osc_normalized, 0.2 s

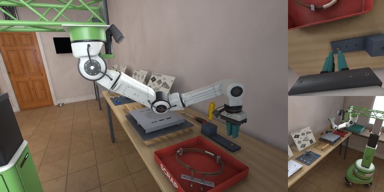R 896 -281 85, 10 -5 -99, -1 100 -5, 15. Base. Camera 291 -669 479, 36 89 -29, 92 -39 -5

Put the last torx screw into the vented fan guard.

[0.047, 0.016, -0.117, 0.055, 0.113, -0.001, 0.68, 0.000, 0.000, 0.000]
